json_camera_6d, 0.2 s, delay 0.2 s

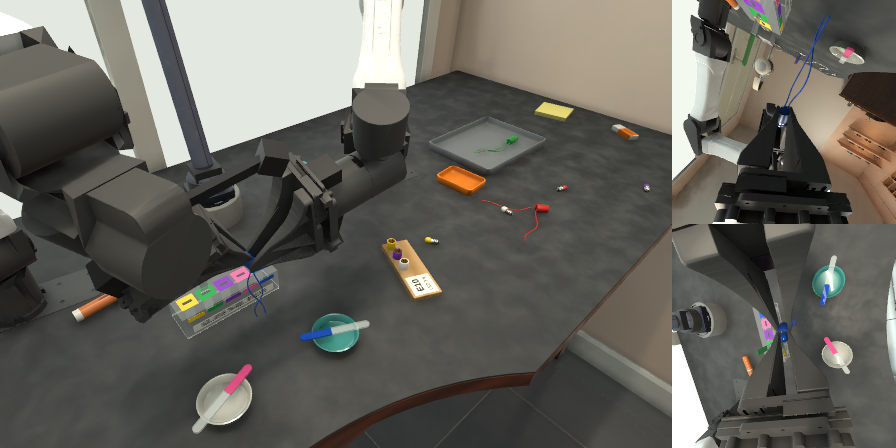R -103 32 452, 23 40 89, 58 68 -46, 11. L -92 41 479, -82 48 -31, 57 67 -47, 13. Camera 447, 0 -79 -61
{"right": {"position": [-0.103, 0.032, 0.452], "rotation": [0.782, -0.619, 0.073, 0.577, 0.675, -0.459], "gripper": 0.011}, "left": {"position": [-0.092, 0.041, 0.479], "rotation": [0.023, 0.563, 0.826, 0.570, 0.671, -0.474], "gripper": 0.013}}

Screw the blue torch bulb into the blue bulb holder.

{"right": {"position": [-0.103, 0.031, 0.452], "rotation": [0.728, -0.676, 0.112, 0.644, 0.619, -0.451], "gripper": 0.024}, "left": {"position": [-0.092, 0.041, 0.479], "rotation": [0.024, 0.562, 0.827, 0.570, 0.672, -0.473], "gripper": 0.003}}
